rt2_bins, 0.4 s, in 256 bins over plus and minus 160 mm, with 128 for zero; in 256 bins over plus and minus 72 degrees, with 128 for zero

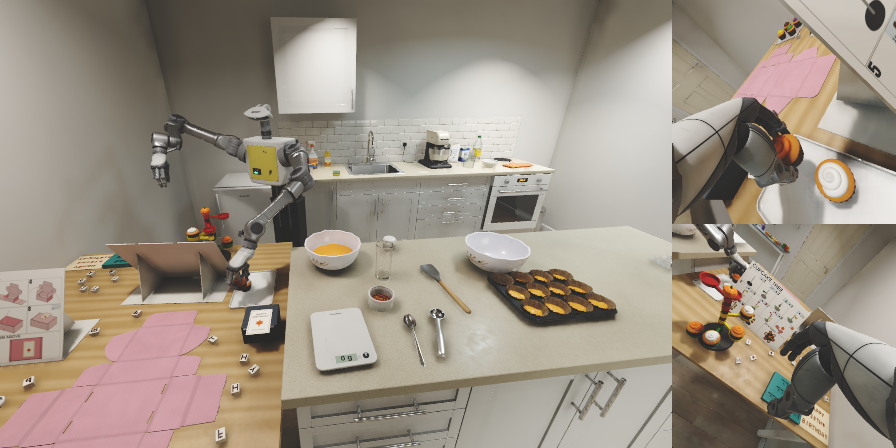R 582 -291 378, 0 0 -100, 82 57 0, 74, tips 11 6 134, 26 95 135, 7 96 135, -11 44 71. L 835 372 87, 0 1 -100, -99 11 0, 46, tips 13 -19 134, 25 -82 136, 7 -82 135, -11 -44 66. Base. Camera 1552 1125 779, -83 -37 -41, -40 92 -1

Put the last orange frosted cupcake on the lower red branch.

0 128 128 128 128 128 128 74 128 128 128 128 128 128 128 128 128 128 128 128 72 100 184 128 128 144 178 127 128 127 128 128 128 128 128 128 128 128 128 128 128 128
